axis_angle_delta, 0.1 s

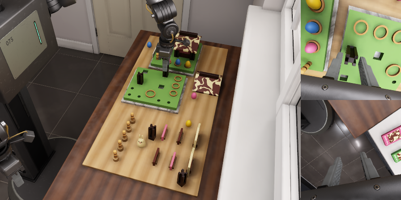R 339 -415 210, 0 0 -100, 94 -34 0, 40. L 573 337 100, 1 0 -100, 7 -100 0, 35. Camera 857 -702 1006, -22 65 -73, 94 33 0

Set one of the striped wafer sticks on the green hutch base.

right position: -0.1 0.0 0.0
left position: -0.4 -2.7 3.4; gripper: 2.5
